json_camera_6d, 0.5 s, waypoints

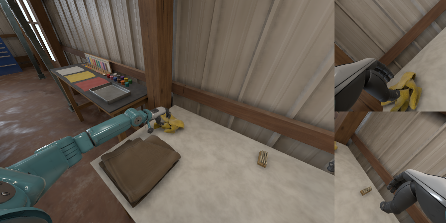R 449 178 336, 11 54 83, 29 -82 50, 38, tips 16 20 124, 21 73 125, 4 73 126. L -11 50 756, 34 50 80, -61 76 -22, 36, tips 15 -21 125, 21 -72 125, 4 -72 125. Base. Head 28 36. Camera 588, 0 -81 -59
{"right": {"position": [0.449, 0.178, 0.336], "rotation": [-0.951, -0.181, 0.249, 0.286, -0.820, 0.496], "gripper": 0.038, "thumb": [0.016, 0.020, 0.124], "index": [0.021, 0.073, 0.125], "middle": [0.004, 0.073, 0.126]}, "left": {"position": [-0.011, 0.050, 0.756], "rotation": [0.716, 0.409, -0.565, -0.609, 0.762, -0.219], "gripper": 0.036, "thumb": [0.015, -0.021, 0.125], "index": [0.021, -0.072, 0.125], "middle": [0.004, -0.072, 0.125]}, "base": [0.000, 0.000, 0.000], "head": [0.489, 0.627]}

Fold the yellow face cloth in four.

{"right": {"position": [0.449, 0.178, 0.336], "rotation": [-0.951, -0.181, 0.249, 0.286, -0.820, 0.496], "gripper": 0.038, "thumb": [0.016, 0.021, 0.124], "index": [0.021, 0.073, 0.125], "middle": [0.004, 0.073, 0.126]}, "left": {"position": [0.024, 0.068, 0.804], "rotation": [0.666, 0.436, -0.605, -0.631, 0.762, -0.146], "gripper": 0.036, "thumb": [0.015, -0.022, 0.125], "index": [0.021, -0.072, 0.125], "middle": [0.004, -0.072, 0.125]}, "base": [0.000, 0.000, 0.000], "head": [0.489, 0.627]}
